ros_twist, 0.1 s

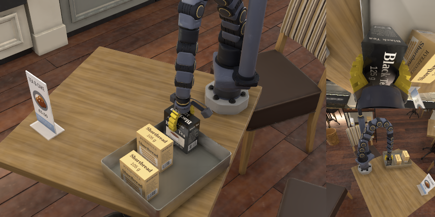R 170 237 848, 2 -5 -100, 70 72 -2, 55. Camera 194 1267 1776, 3 -76 -65, -100 -4 1

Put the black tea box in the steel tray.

twist: {linear: {x: 0.000, y: 0.000, z: 0.000}, angular: {x: 0.02, y: 0.01, z: 0.00}}
gripper: {position: 0.081}
